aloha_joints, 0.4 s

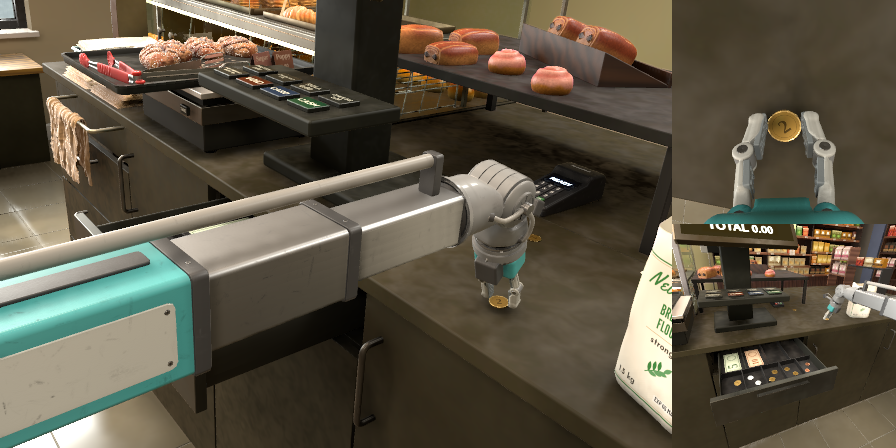R joints 80 146 142 6 -67 -14, 217 -826 1021, 16 -36 -92, -92 -39 -1, 27. Torso joints 700. Camera -363 -195 1499, 78 -47 -42, -49 -87 6
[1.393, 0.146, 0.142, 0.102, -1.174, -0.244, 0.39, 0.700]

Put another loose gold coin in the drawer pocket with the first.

[1.397, 0.139, 0.135, 0.118, -1.114, -0.256, 0.32, 0.700]
